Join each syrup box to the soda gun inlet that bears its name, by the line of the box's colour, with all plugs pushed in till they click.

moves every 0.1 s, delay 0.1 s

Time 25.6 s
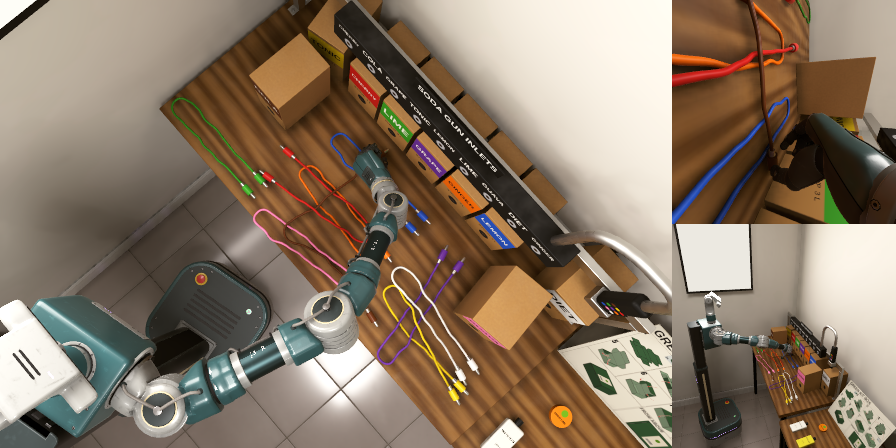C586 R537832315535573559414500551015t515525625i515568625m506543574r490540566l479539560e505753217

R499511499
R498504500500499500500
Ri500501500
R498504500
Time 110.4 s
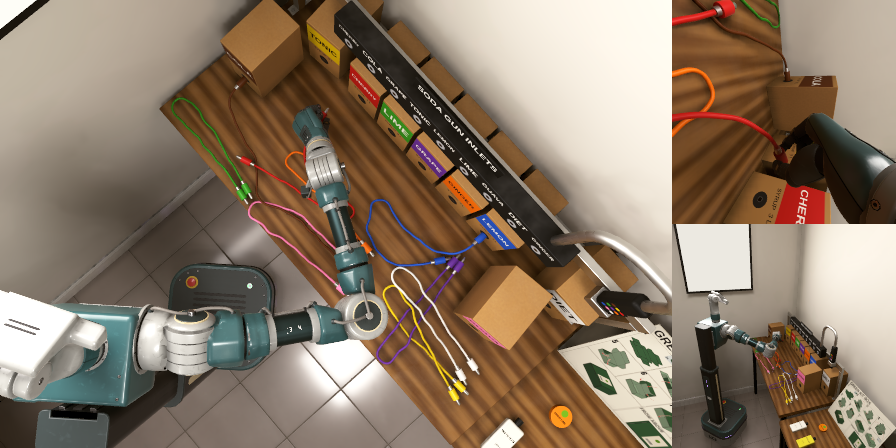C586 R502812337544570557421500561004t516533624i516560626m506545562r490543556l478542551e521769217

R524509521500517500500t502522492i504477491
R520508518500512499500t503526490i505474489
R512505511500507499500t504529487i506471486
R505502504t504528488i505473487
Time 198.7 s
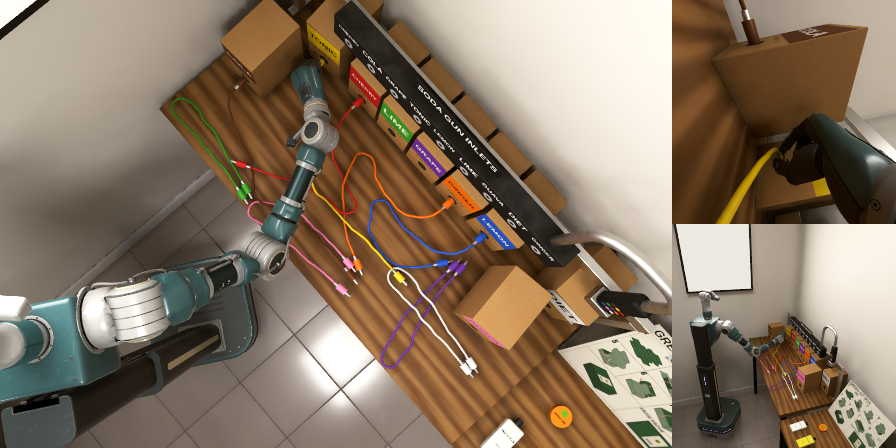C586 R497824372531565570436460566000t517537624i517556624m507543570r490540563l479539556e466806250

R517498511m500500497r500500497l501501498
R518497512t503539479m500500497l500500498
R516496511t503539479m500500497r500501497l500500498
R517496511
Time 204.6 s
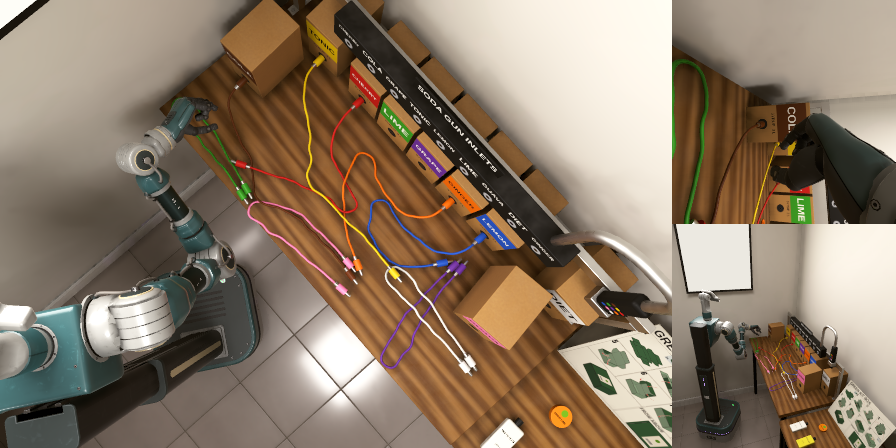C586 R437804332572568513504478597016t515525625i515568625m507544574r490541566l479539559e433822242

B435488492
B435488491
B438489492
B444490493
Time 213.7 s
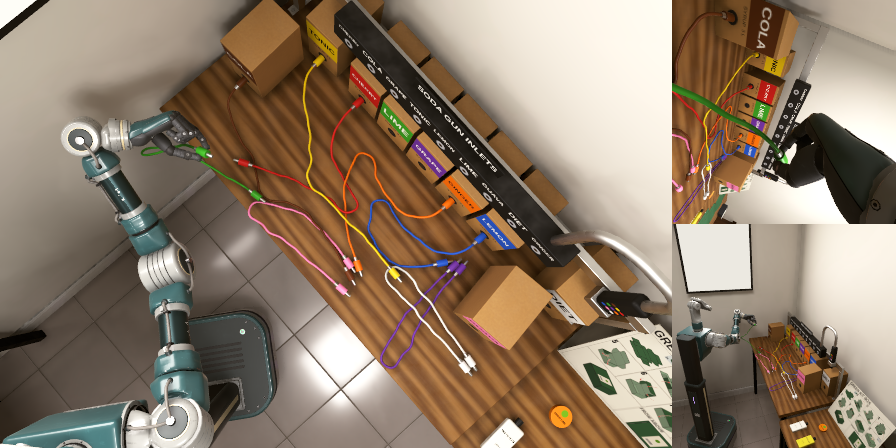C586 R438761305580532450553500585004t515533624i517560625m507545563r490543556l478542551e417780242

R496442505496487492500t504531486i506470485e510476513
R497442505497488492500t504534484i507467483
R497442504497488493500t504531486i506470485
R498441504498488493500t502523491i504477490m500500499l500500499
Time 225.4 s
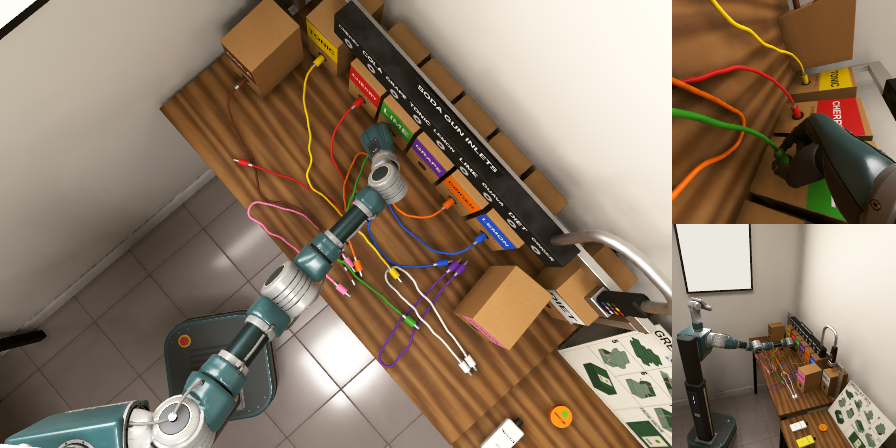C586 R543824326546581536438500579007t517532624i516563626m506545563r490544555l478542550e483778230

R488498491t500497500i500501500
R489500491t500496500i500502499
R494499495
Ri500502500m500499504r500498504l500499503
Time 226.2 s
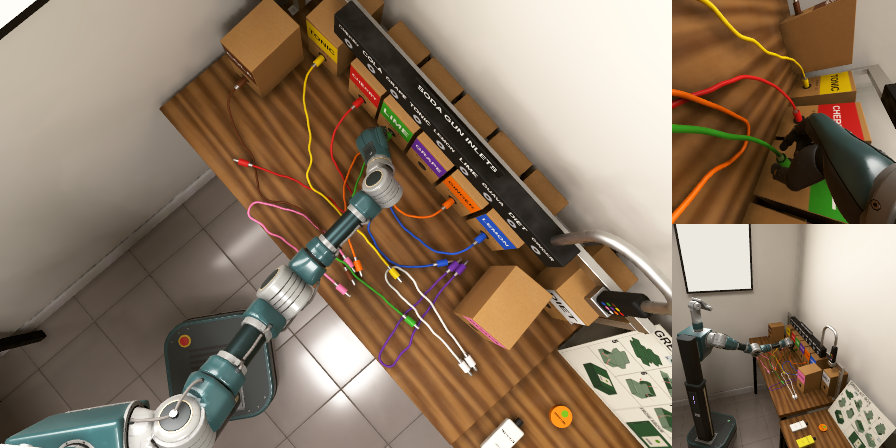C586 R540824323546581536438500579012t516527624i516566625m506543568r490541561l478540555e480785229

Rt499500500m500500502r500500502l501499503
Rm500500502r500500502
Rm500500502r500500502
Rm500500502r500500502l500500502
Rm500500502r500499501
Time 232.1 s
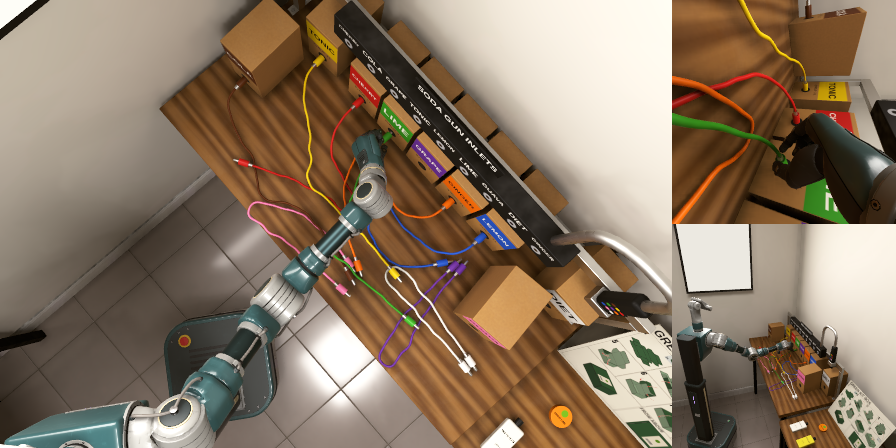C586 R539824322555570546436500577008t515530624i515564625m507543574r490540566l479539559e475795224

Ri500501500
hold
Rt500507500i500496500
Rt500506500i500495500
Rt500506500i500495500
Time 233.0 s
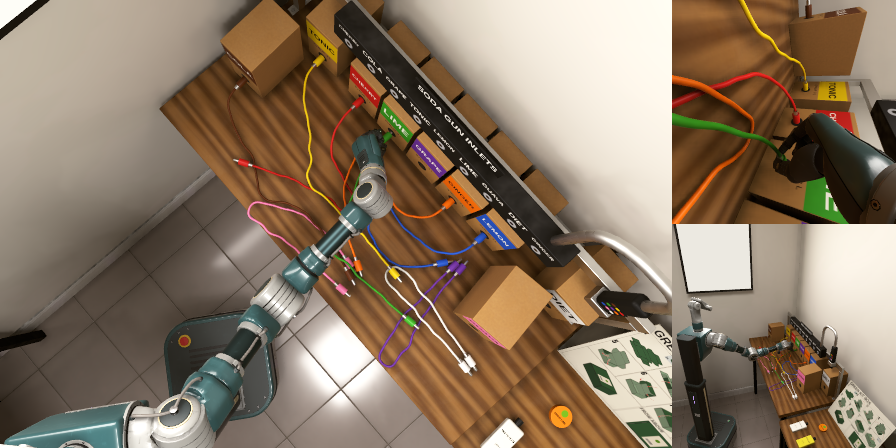C586 R539824322555570546436500577000t515536625i516560626m507543574r490540566l479539560e475795224

Rt503528487i505473487r500500497
R501498500t504531485i506471485m500500497l501500497
R505496502t505534482i507468482m500500497r500500497
R509495504m500500497r500500497l501501498
R514495505t504532483i506469483m500500497r500500497l501500498
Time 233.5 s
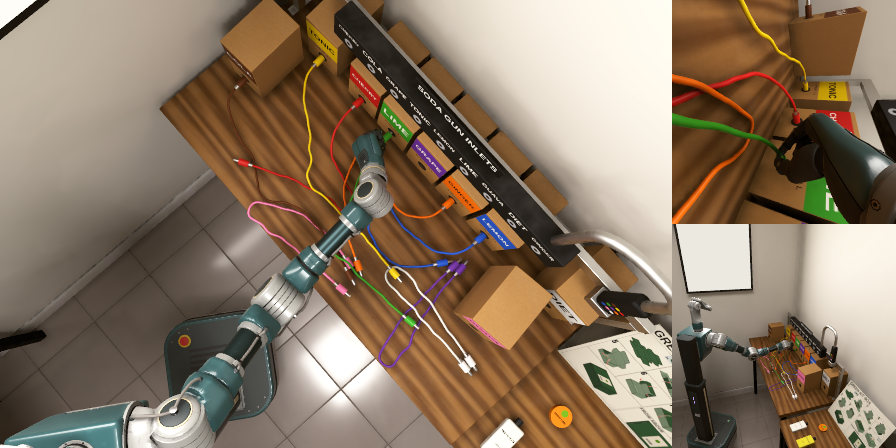C586 R540824323555570546436500577000t515539624i516557625m507544571r490540563l479539557e476794224

R515495505t503531484i506469484m500500497r500500497l500500498
R514494505t503530485i506470485m500500497l500500498
R512494504t502529485i505471485m500500497r500501497l500500498
R513495505t502529486i505472486m500500497l500501498
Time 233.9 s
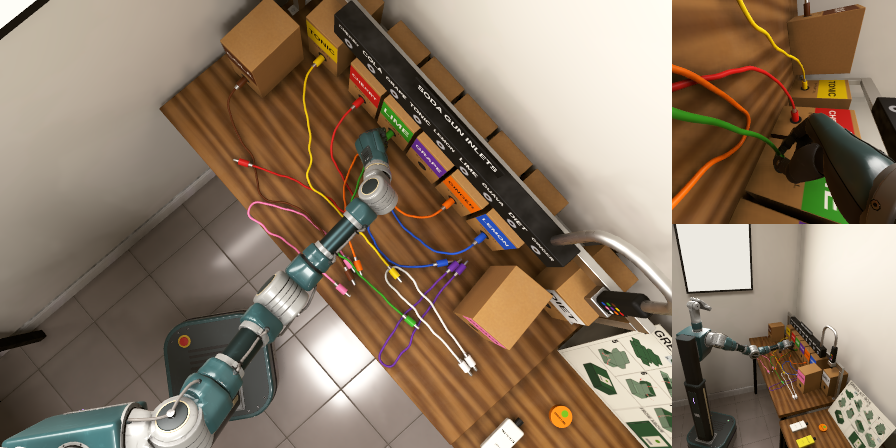C586 R541823324553571546435500576000t518539624i517557625m507544566r490540559l479540554e479789226

R514495505t501528487i504473487m500500497r500501498l500501498
R515496505t501528487m500501498
R515497504t501527487r499501499l500501499
R515496504
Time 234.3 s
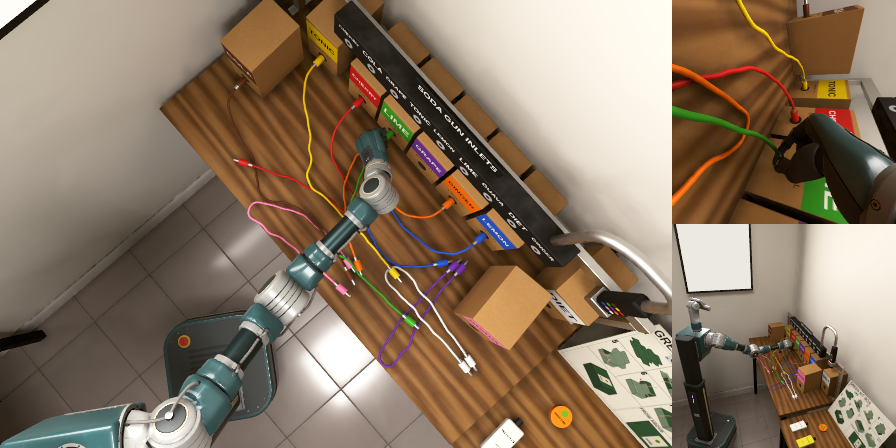C586 R541823324553571546434500575000t518539624i518557625m507544563r490541557l478541552e480787226

hold
Ri503474487r500501499
R515496504
hold
Rt500528487i503473487
R514496503
R505498500t499519492i502481492m500500502r500500502l501499501
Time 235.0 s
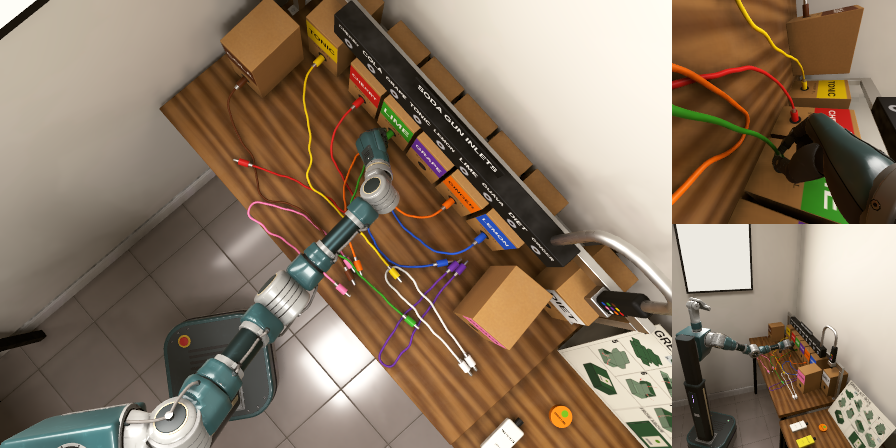C586 R541823324553571546434500575000t519539624i518557625m507545563r490543556l478542551e480788226

R497500497t497501498i499497498m500499507r500499504l501498505
R495502496t496488501i495509500m500500508r500499506l500499505
R496500496t496485501i492511500r500499504l500499504
R495489496t498485501i496510500m499500505
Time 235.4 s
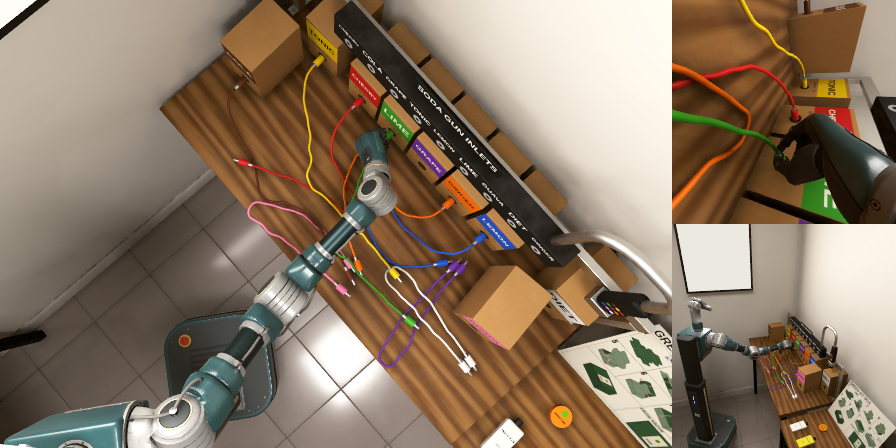C586 R542824324555570546436500577000t516537623i518560625m507544569r490542560l479540555e477792225

R491479496t500494500i498506500m499500502r500500502l500500502e493502503
R482474495i500501500m500500502r500500502
R476473496i500499500m500499501r500500502l500500502
R477479496t500501500m500499501r500500502
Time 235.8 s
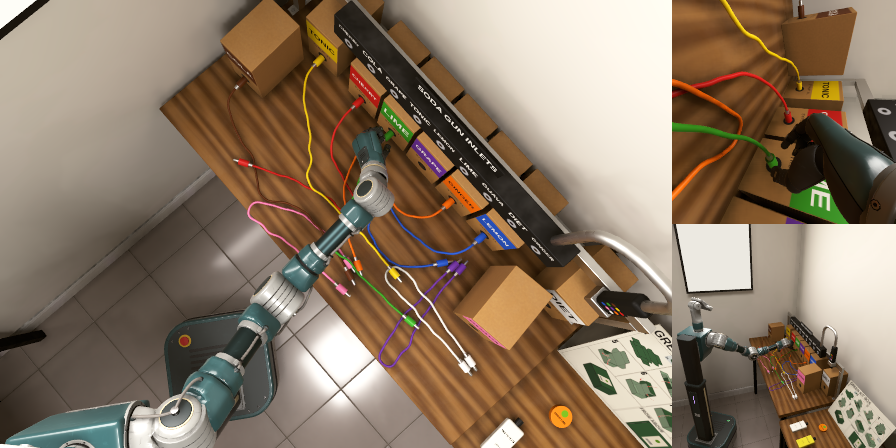C586 R538818323555570546436500577018t515524624i514570625m506544573r490541563l478540558e474794225

R483485497i500499500
R491493498r500499501
R496497499r500499501l501499501
hold
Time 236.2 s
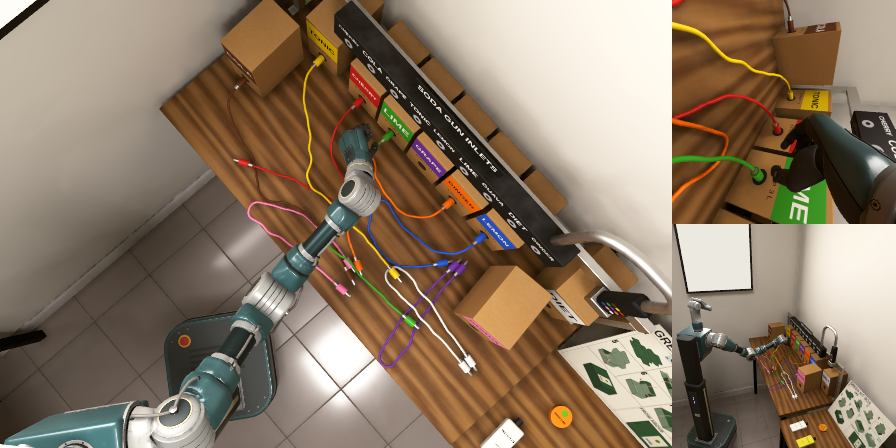C586 R531811322555570546436500577016t515525624i515569625m506543574r490540566l478539559e470797225

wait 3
R499498499
hold
hold
R499499498
hold
R494498494500501500500
R485497487500503500500
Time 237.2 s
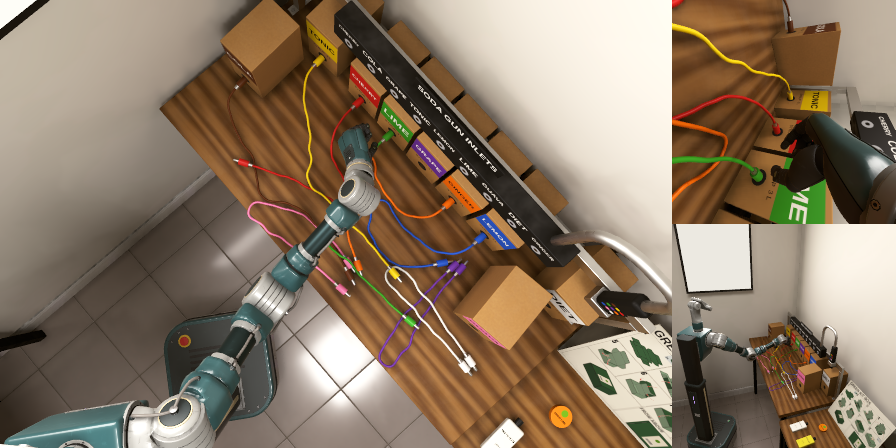C586 R531811322555570546436500577016t515525624i515569625m506543574r490540566l479539560e470797225

R475493476500507500500e475523488
R470487466500512500500e466527485
R474481461500517500500e465523487
R485477463500519500500e471514492
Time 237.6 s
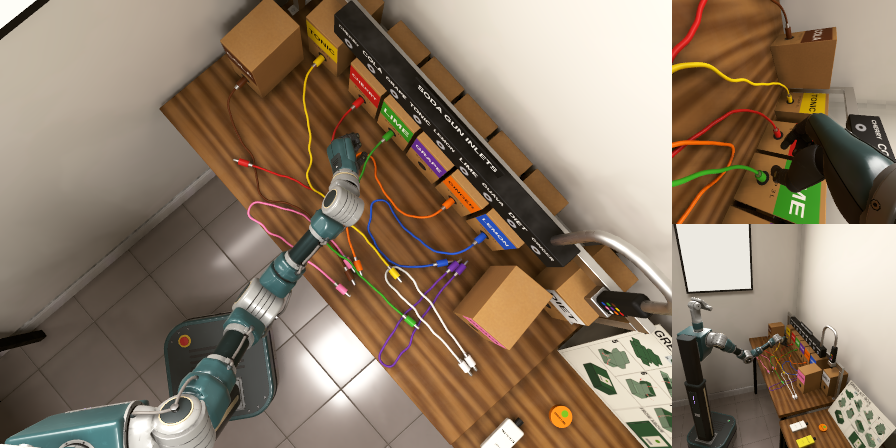C586 R521808312560570539446500584016t515525624i515569625m506543574r490540566l479539560e457808219

R494475467500520500500
R499475469499521500500e491504497
R500474470499521500500e498503497
R500473470500521500500e500501499
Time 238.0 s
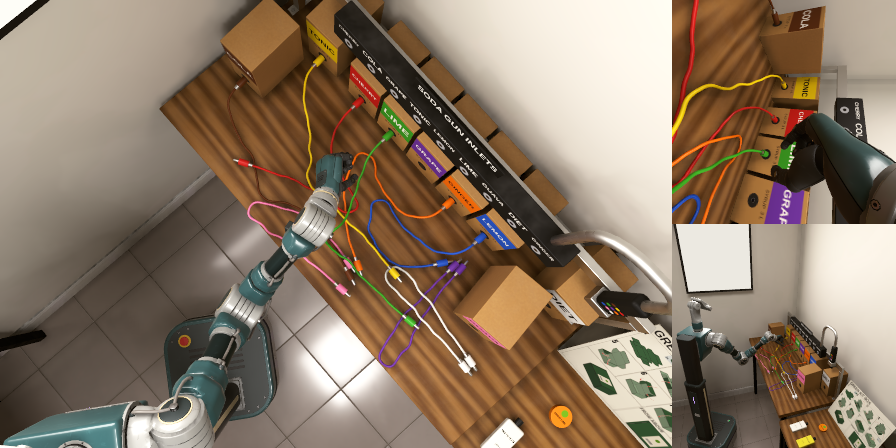C586 R519800300568569524467500594016t515525624i515569625m506543574r490540566l479539560e451810218

R500474470500521500500e505500499
R499474471499521500500e506498502
R501474471499521500500
R500473471500520500500
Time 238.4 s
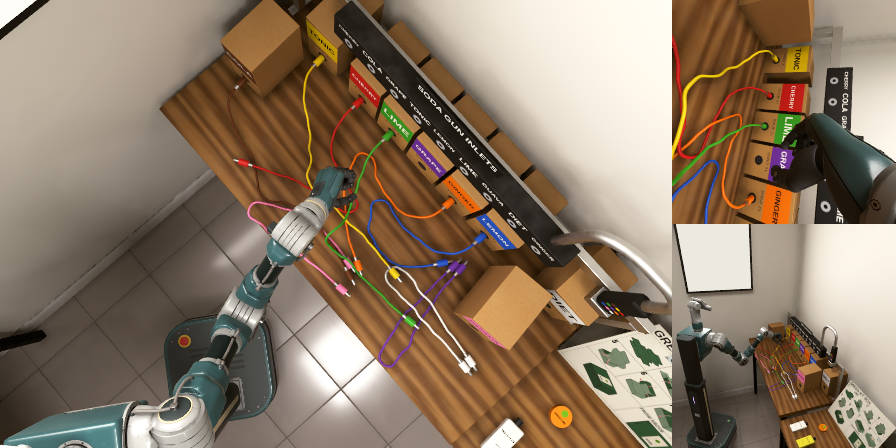C586 R519788286572569500499500600016t515525624i515569625m506543574r490540566l479539560e452810218

R500474471500520500500
R500475472500519500500
R501479476500517500500e497489513
R501484481499513500500e494490513
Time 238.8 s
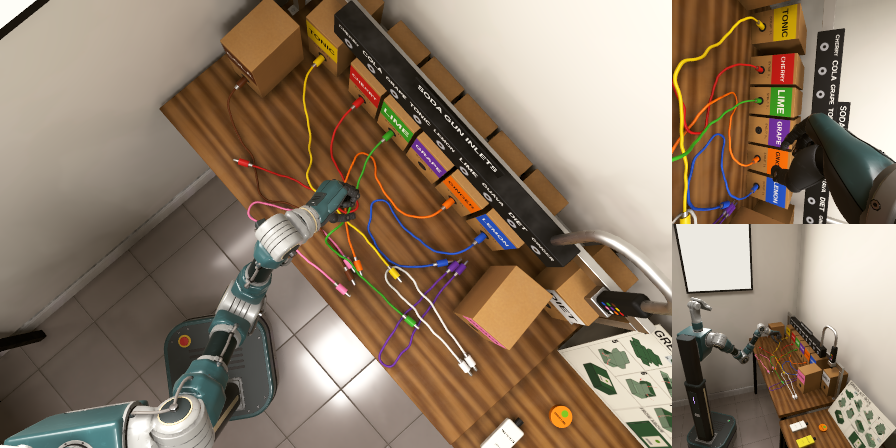C586 R520779275570570484523499597016t515525624i515569625m506543574r490540566l479539560e452807221

R500490488499508500500
R499495494
hold
hold
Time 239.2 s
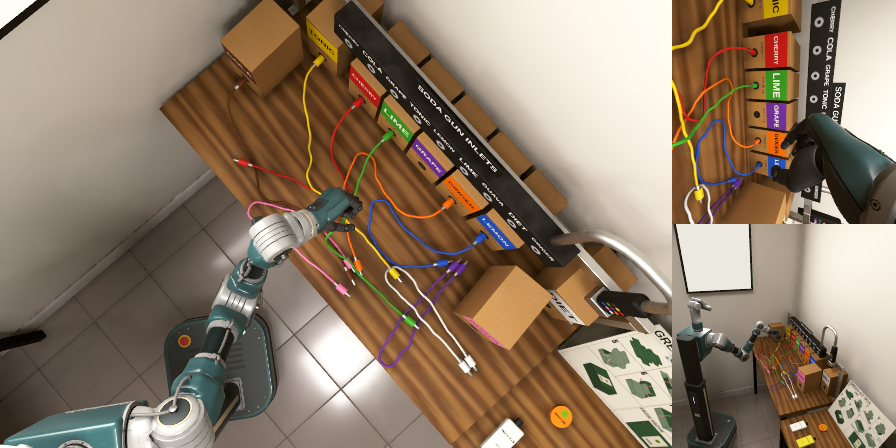C586 R520775270567570474536500593016t515525624i515569625m506543574r490540566l479539560e450805225

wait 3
R499500499
R499500500
hold
hold
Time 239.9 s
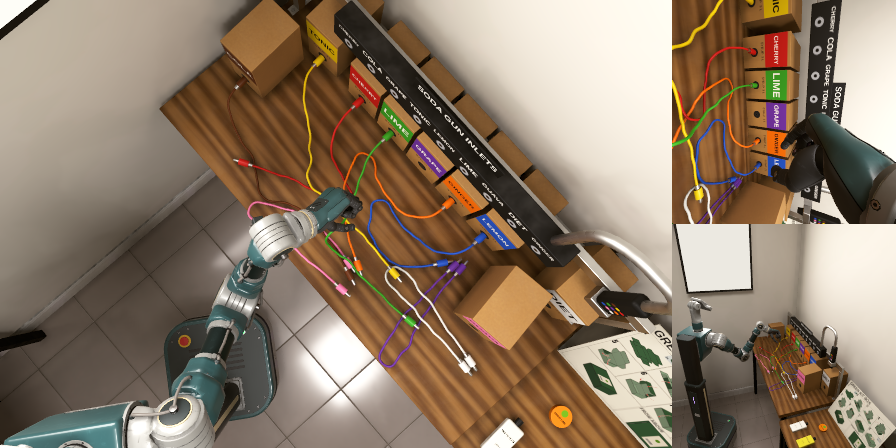C586 R520775270567569474535500593016t515525624i515569625m506543574r490540566l479539560e450805225

hold
B499499500
B493494500
B485487501
B476479501
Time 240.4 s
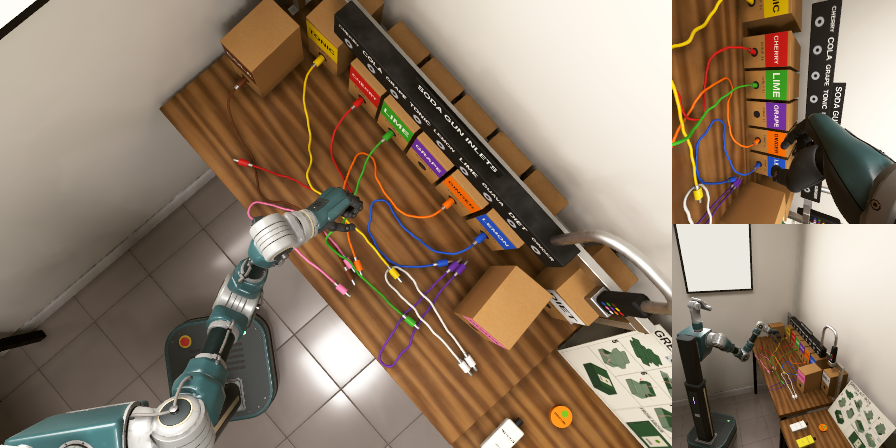C586 R520775270567569474535500594016t515525624i515569625m506543574r490540566l479539560e451805224

B469473501
B462467500
B456462501
B451458501
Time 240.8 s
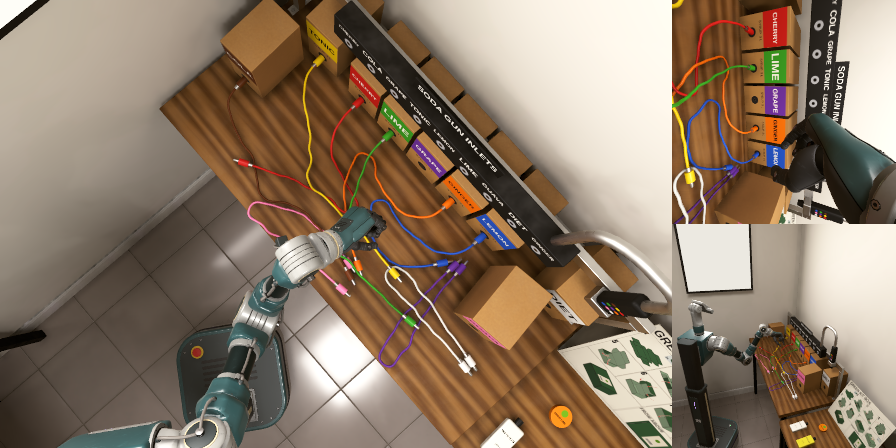C586 R534775258567569475535500594016t515525624i515569625m506543574r490540566l479539560e463805214

B448455502
B446453502
B445452502
B445453502
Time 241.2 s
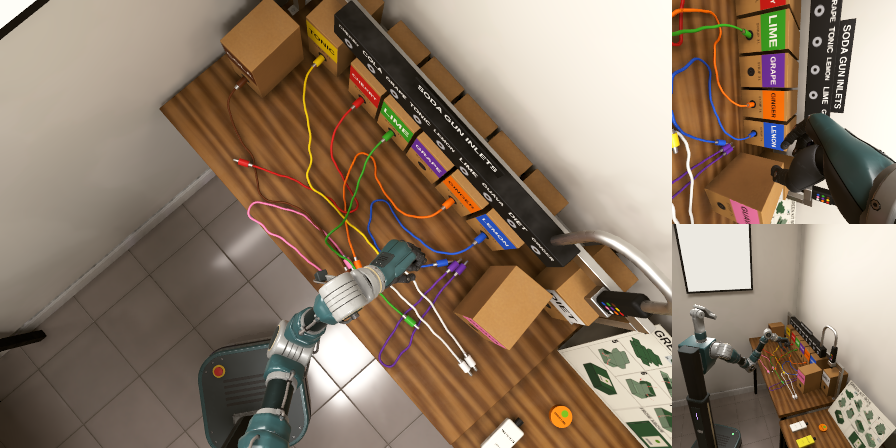C586 R555775241567569475535500594016t515525624i515569625m506543574r490540566l479539560e483805197

B446454501
B449456501
B453459501
B458464502
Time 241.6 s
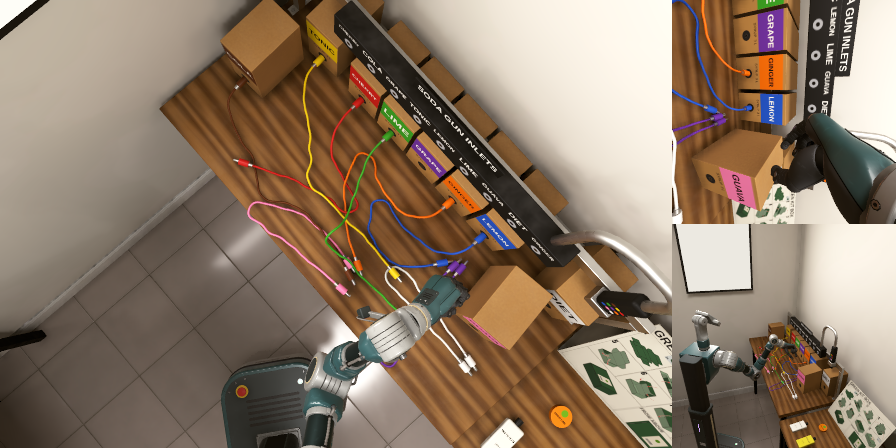C586 R576775223568569475534500594016t515525624i515569625m506543574r490540566l479539560e505805179

B464469501
R498499499 B470475501
B478481501
B486488501
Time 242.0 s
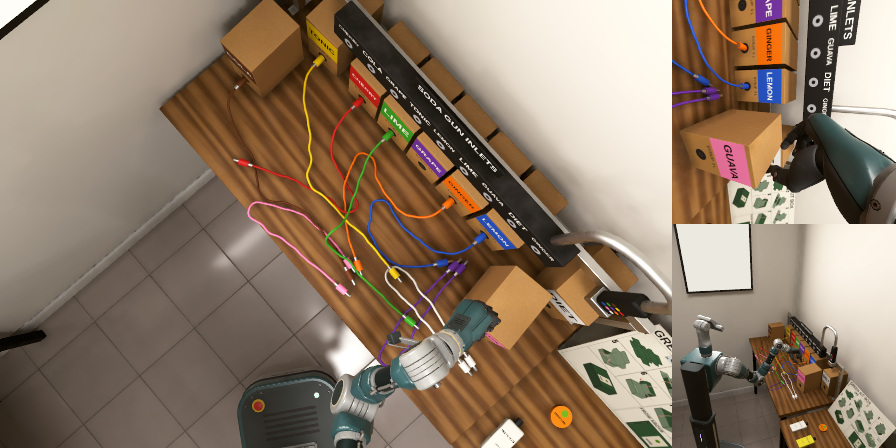C586 R590775211568570475534500594016t515525624i515569625m506543574r490540566l479539560e520805166

B494495500
hold
hold
hold
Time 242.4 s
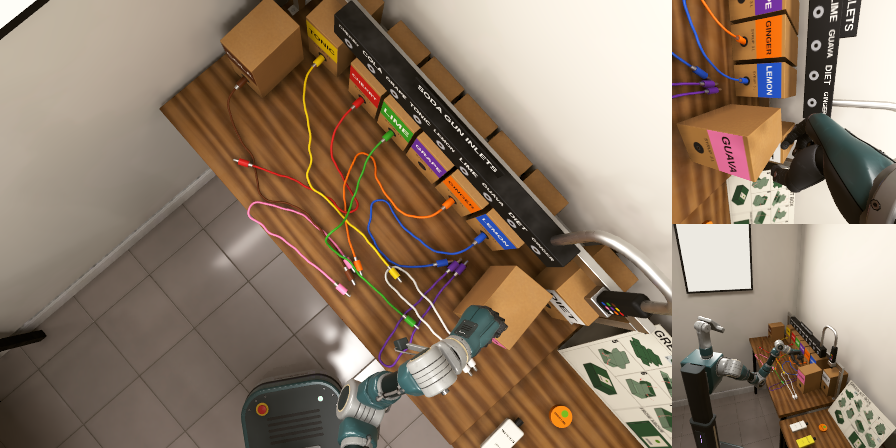C586 R592775209568569475534500594016t515525624i515569625m506543574r490540566l479539560e523805163

hold
hold
hold
hold
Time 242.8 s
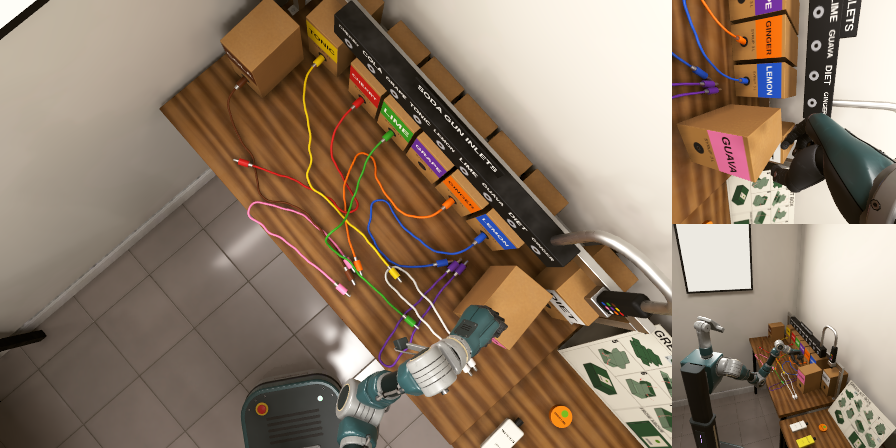C586 R593775209568569475534500594016t515525624i515569625m506543574r490540566l479539560e523805163

hold
R500504492500504500500
R500508485500510500500
R501509477500515500500
R501506473500519500500
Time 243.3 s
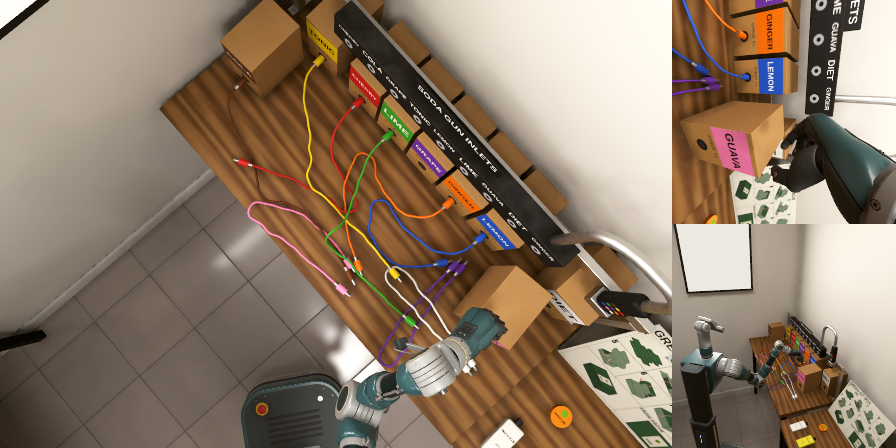C586 R593777207566569471540500592016t515525624i515569625m506543574r490540566l479539560e523806161

R502503470500521500500
R502501470500521500500
R503500469500521500500
R503502469500521500500
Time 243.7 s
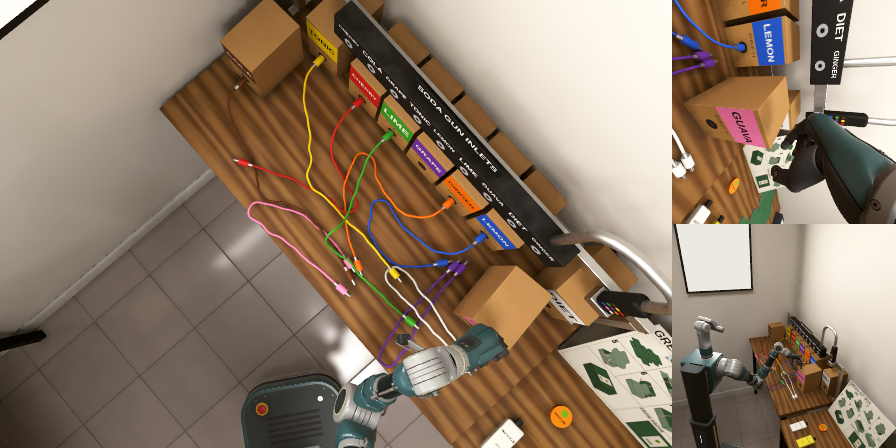C586 R593778195556570455563500578016t515525624i515569625m506543574r490540566l479539560e522808160

R502514471499520500500
R501529474499517500500
R500545482499512500500
R500554491500506500500
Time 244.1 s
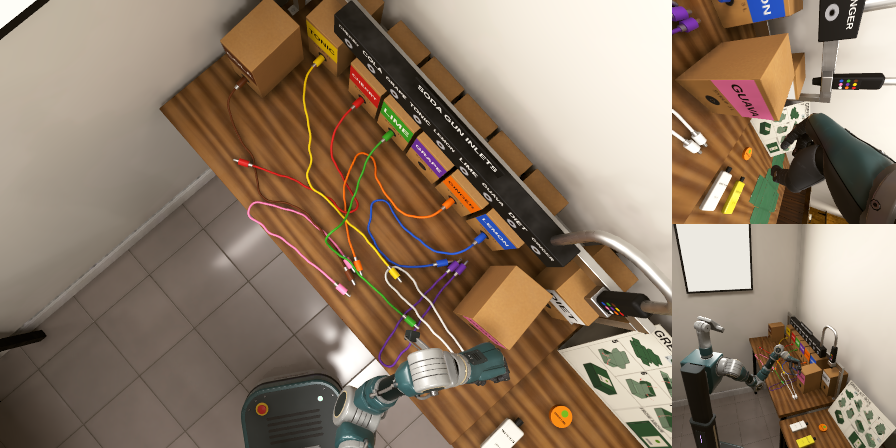C586 R594784183542569441581500558016t515525624i515569625m506543574r490540566l479539560e521810156

R499559497
R499559499
R499557499e498517465
R499553499e508514465
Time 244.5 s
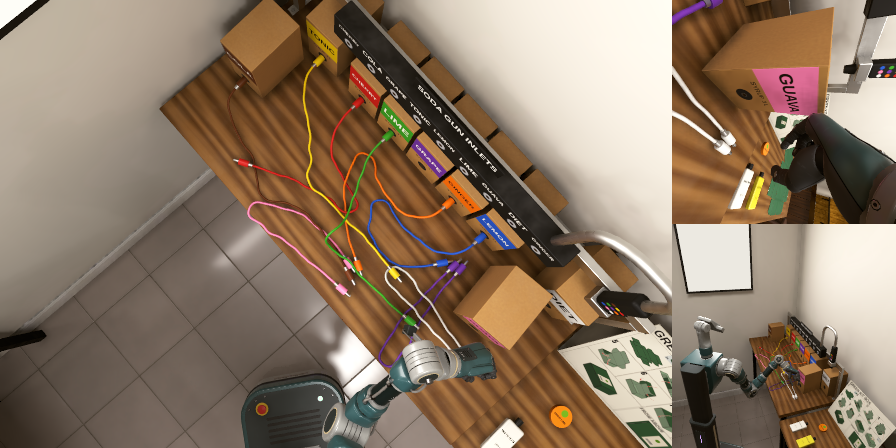C586 R594807181539569439584500554016t515525624i515569625m506543574r490540566l479539560e515819144

R499542499e514510471
R499529499e514506479
R499515499e510503489
Re505501497
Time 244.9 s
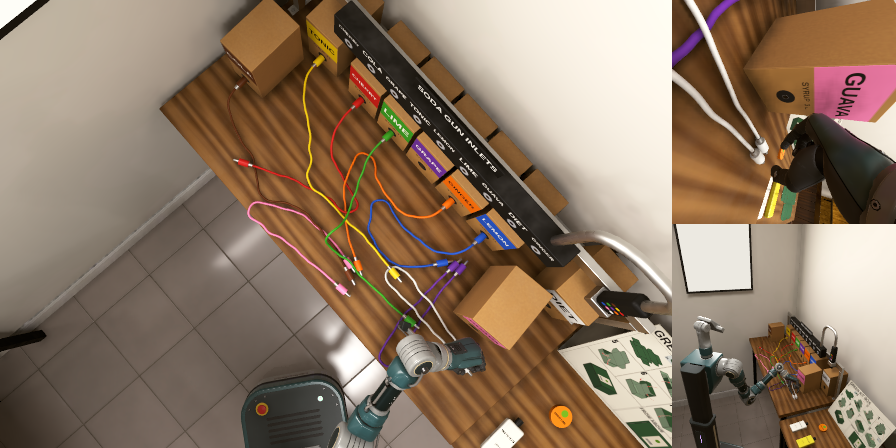C586 R594825181539569439584500554016t515525624i515569625m506543574r490540566l479539560e518823131

hold
R499499499
hold
R499500499500501500500
hold
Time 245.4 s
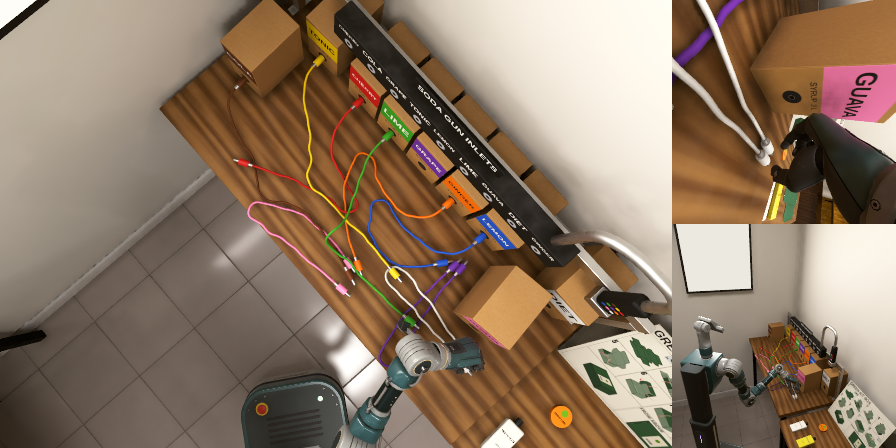C586 R594826181539569439584500554016t515525624i515569625m506543574r490540566l479539560e519824130

hold
hold
R502502510500499500500
R504507521e513494511
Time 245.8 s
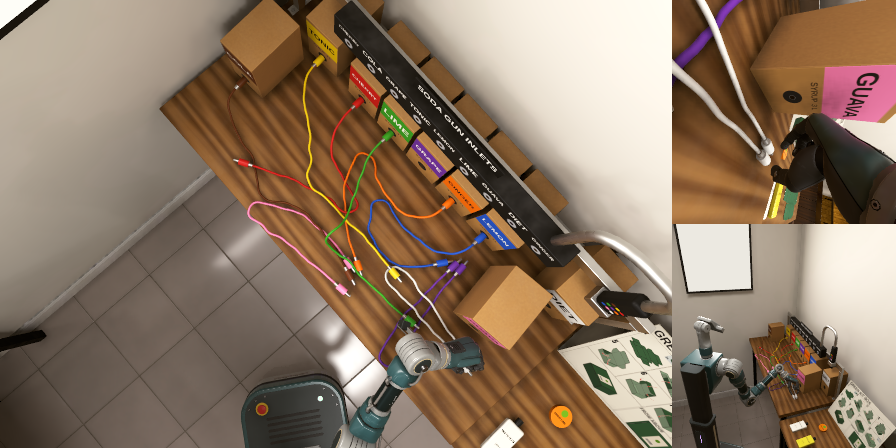C586 R594826181539569439585500553016t515525624i515569625m506543574r490540566l479539560e519824131

R505513524e521494508
R504517516e522497499
R502515501e518501490
R501510491e511503485
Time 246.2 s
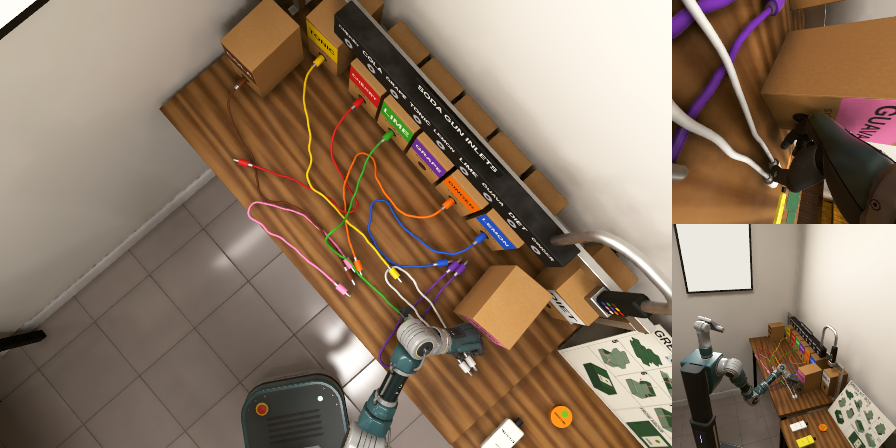C586 R596832189540569440584499555016t515525624i515569625m506543574r490540566l479539560e527822131

R502506485500500501500
R502502484
R504501484t501501500i501498500
R506502486t502509498i502490498m500500498r500500498l500501498
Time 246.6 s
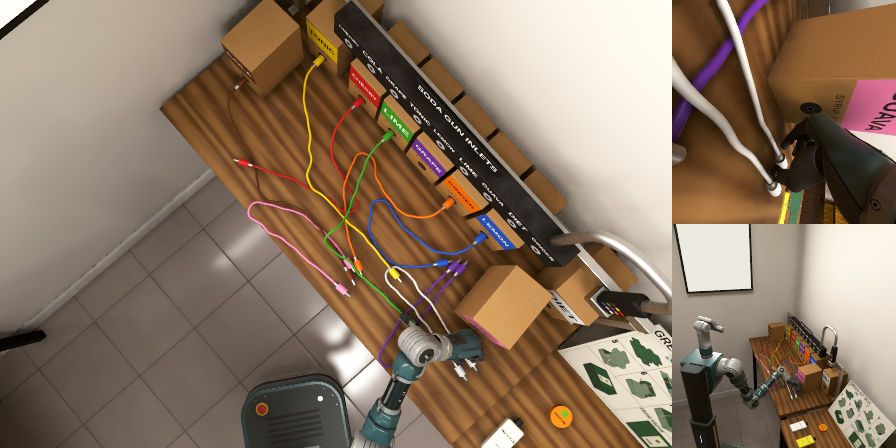C586 R597834183539570440584500555015t514526624i515569625m506543574r490540566l479539560e528823126

R505502490t502517496i503483496m500500497r500500497l501500497
Rt502518495i503482495m500500497l501500497
Rt501508498i501490497m500500497r500500497l501501497
R499503497t500498501i500499500m500500497r500500497l501500497
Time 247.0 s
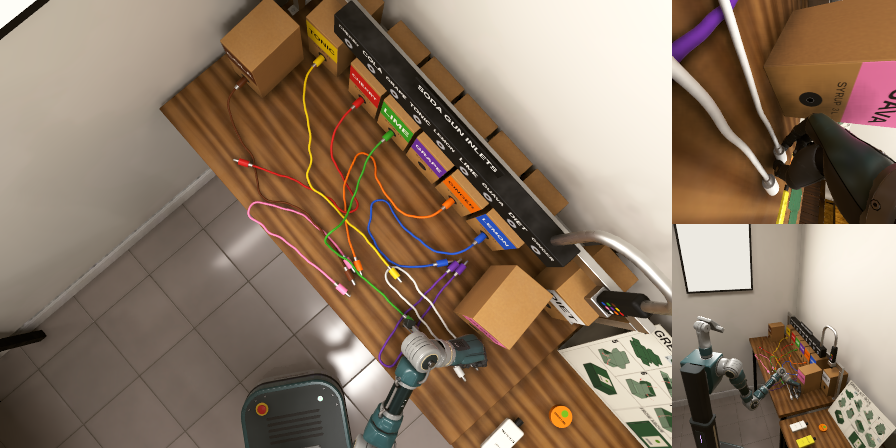C586 R599834182540569440584499555004t516534622i516562624m506543570r490540563l479539556e529824125

Rt499494502i499504501m500500497l500500498
Rr500501498l500501499
R500502497t501496501m500500501r500501501l500501501
hold
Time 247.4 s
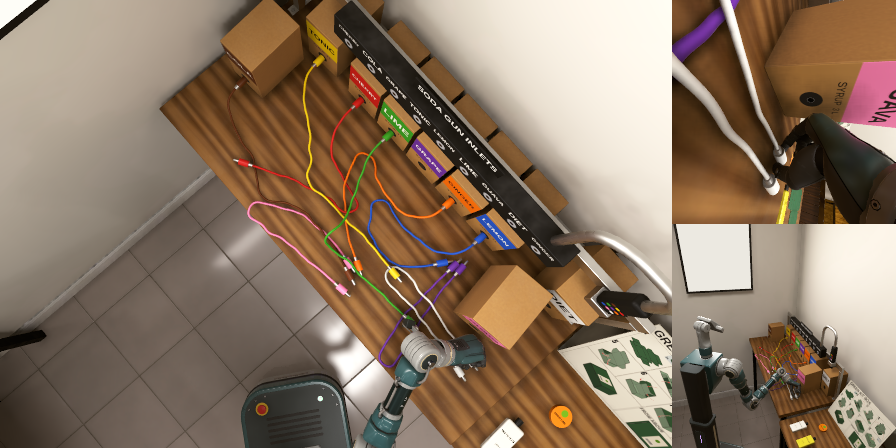C586 R598834181540569440584500555009t514529624i515563624m506543568r490541560l479540555e529824125

Ri500504501m500500503r500500503l500499503
hold
hold
R501501497500498500500
R503500496500497500500
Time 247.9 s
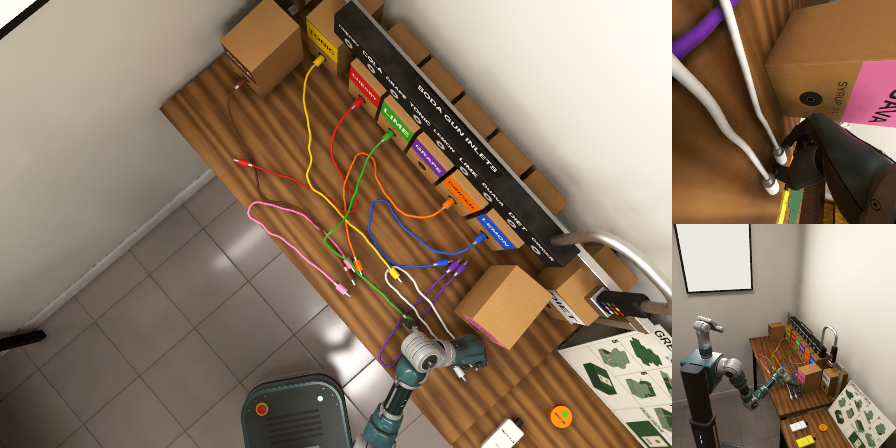C586 R599834181540569440584500555009t514529624i516563624m507543571r490541563l479539557e529824125

hold
hold
hold
Rm500500501r500500501
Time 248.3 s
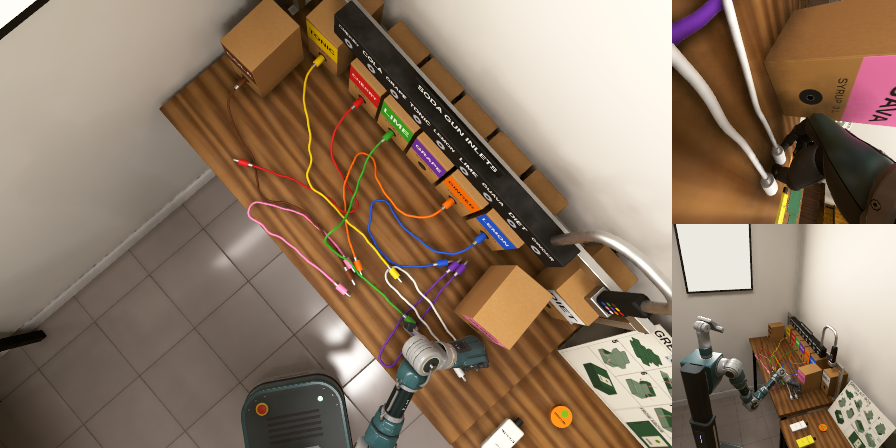C586 R600834181541569441582500557011t515528624i515565625m506543571r490541563l479539558e529824123

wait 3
R497500502
R495500505
R495500505
R496500502
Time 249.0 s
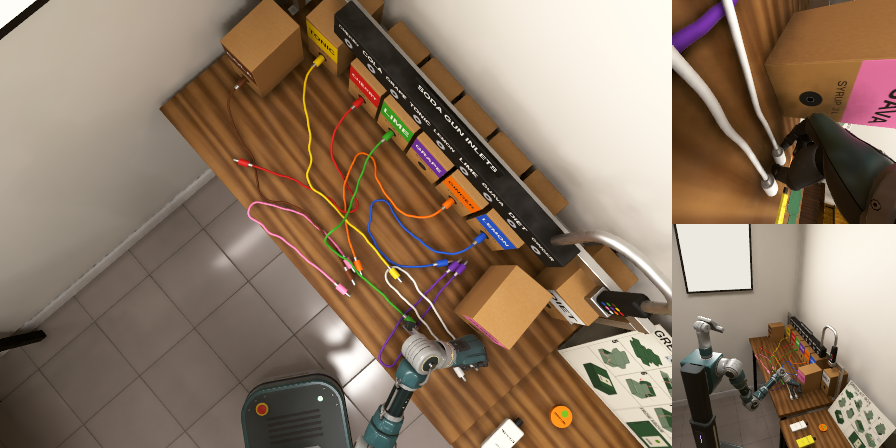C586 R599834182541569441582500557012t515528624i515566625m507543572r490541564l479539558e529824124

hold
hold
hold
R499500500
hold
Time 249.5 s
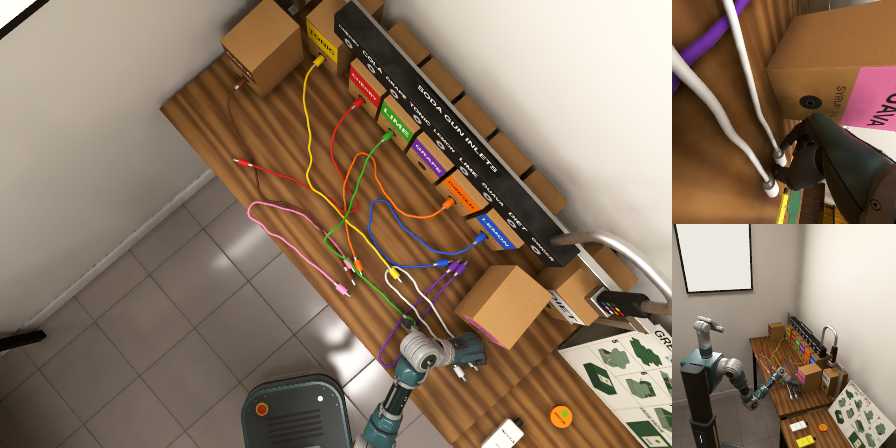C586 R598834183541569441582500557013t515528624i515567625m507543572r490541564l479539558e529824125

hold
hold
Rt501510498i501490498
Rt502522493i503478493m500500498r500500498l500501499
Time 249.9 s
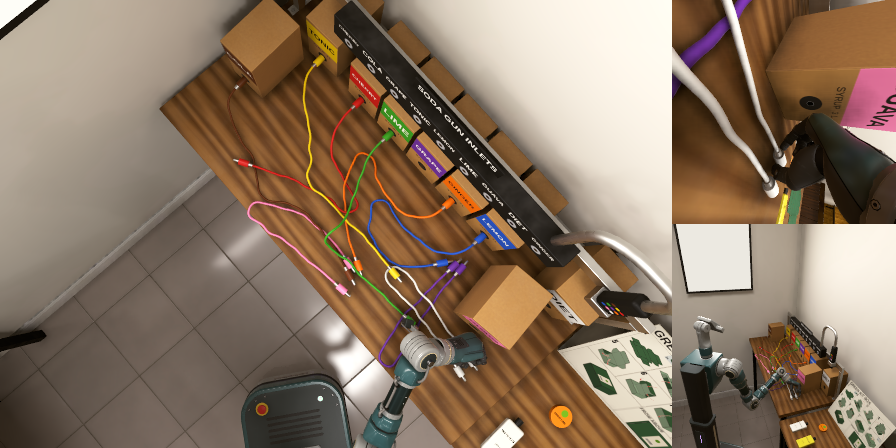C586 R598834183541569441582500557013t515527624i515567625m507543572r490541564l479539558e529824125

Rt504532487i506468487m500500497r500500497l501500498
Ri505473488m500500497l501501498
Rt504528488i506472487m500500497r500500497l501501498
Rt504529486i506471485m500500497l500500498
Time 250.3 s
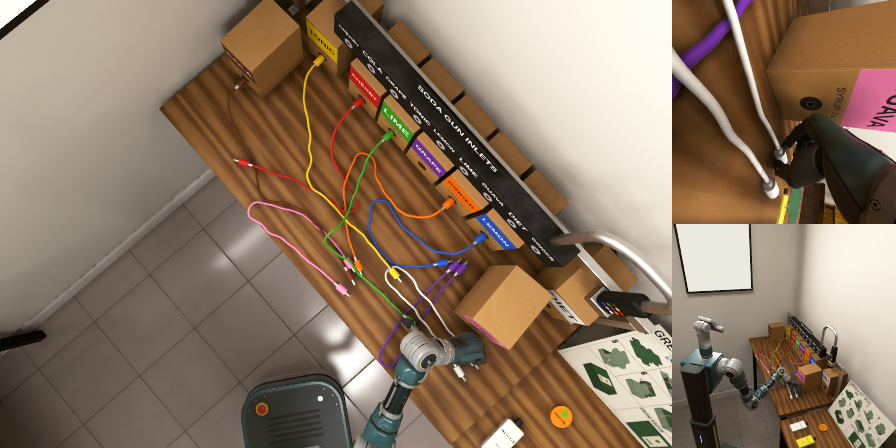C586 R598834183541569441582500557003t515534623i516561624m507543569r490541562l479540556e529824125

Rm500500497r500500497l500500498e492501504
Rt503526489i505474488m500500497l500500498e474501512
Rt504529486i506471485m500500497r499501497l500501498e460499521
R499499500500499500500m500501498l500501498e455496525
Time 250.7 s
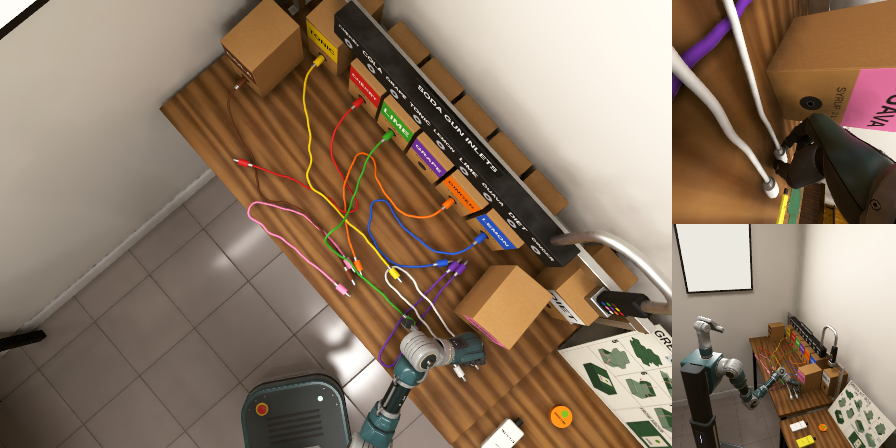C586 R598834183541569441582500557003t515534623i516561624m507543565r491541559l479540553e524824127

Re457493527
Rm500501499r500501499l500501499e459489528
Re461485529
R499497499e466483527
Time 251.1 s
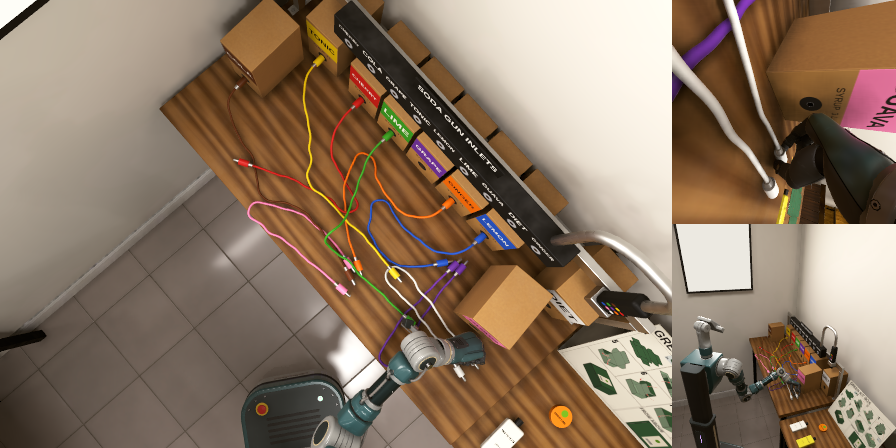C586 R598834183541570441582500557003t515535623i516561624m507544563r490542557l478541551e507821137

R499488497501498499500t503526489i505473488r500501499e483491513
R500478495501495498500t503522491i505476490e502503495
R501474490502489497500t502514495i503484494m500501499r500501499l500500499e515515474
R502477486503484496500t501510497i502488496e522520458
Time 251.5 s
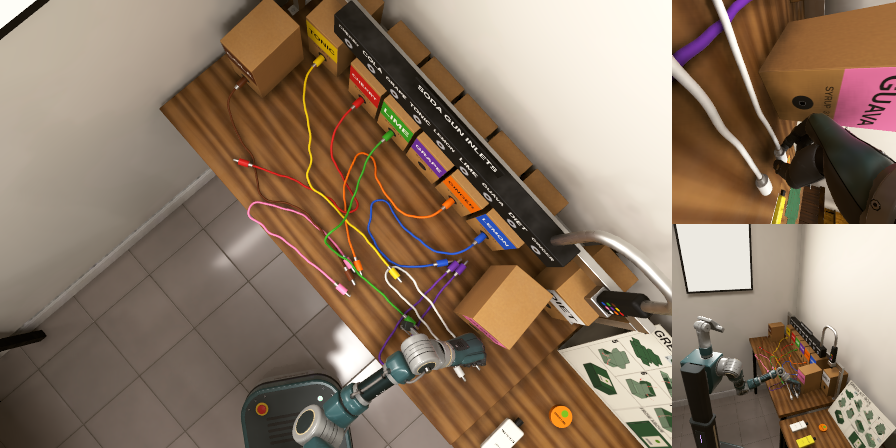C586 R598828182545569444579499561003t515534623i515561624m507545563r490543556l478542551e501820140

R502482484504481496500t501512496i502486495e527521447
R501485484505481496500t502516494i503482493e533517441
R501486484505481497500t502520492i504479491m500500501e538512438
R502487484505481497500t503523490i505476489e542506435
